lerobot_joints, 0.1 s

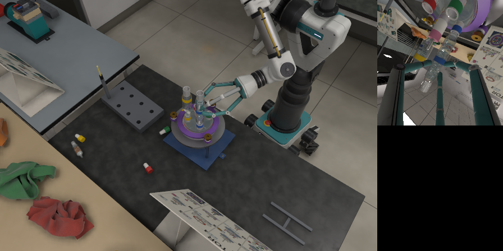R joints 148 2 -126 116 -119 89 -138, 644 -47 297, 91 -33 -26, 34 94 -1, 33, tips 0 -32 201, 17 7 199, -16 8 200. Torso joints 222. Base. Camera 1098 409 1130, -37 -43 -82, -74 67 -2
{"j1.pos": 147.6, "j2.pos": 1.6, "j3.pos": -125.6, "j4.pos": 116.4, "j5.pos": -118.9, "j6.pos": 88.7, "j7.pos": -137.5, "grip.pos": 19, "thumb_x.pos": 0.0, "thumb_y.pos": -32.2, "thumb_z.pos": 201.0, "index_x.pos": 17.3, "index_y.pos": 7.5, "index_z.pos": 199.1, "middle_x.pos": -15.8, "middle_y.pos": 8.3, "middle_z.pos": 200.1, "t1.pos": 222.0, "forward.pos": 0.0, "left.pos": 0.0, "turn_left.pos": 0.0}

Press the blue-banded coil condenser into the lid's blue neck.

{"j1.pos": 147.1, "j2.pos": 1.2, "j3.pos": -125.8, "j4.pos": 116.4, "j5.pos": -119.1, "j6.pos": 88.8, "j7.pos": -137.0, "grip.pos": 16, "thumb_x.pos": 0.0, "thumb_y.pos": -26.9, "thumb_z.pos": 200.0, "index_x.pos": 17.0, "index_y.pos": 2.7, "index_z.pos": 198.2, "middle_x.pos": -17.6, "middle_y.pos": 7.0, "middle_z.pos": 200.3, "t1.pos": 222.0, "forward.pos": 0.0, "left.pos": 0.0, "turn_left.pos": 0.0}
